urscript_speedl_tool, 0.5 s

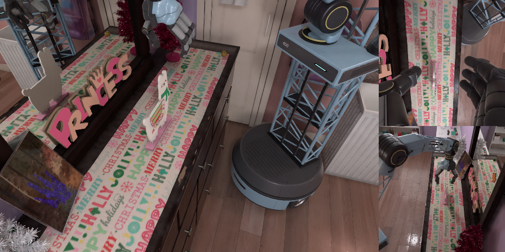R -65 444 812, 15 97 20, 93 -7 -35, 89, tips 0 -57 176, 30 55 178, 0 55 178, -30 55 179. Camera 779, 0 72 69, 100 0 0

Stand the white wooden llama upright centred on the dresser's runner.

halt
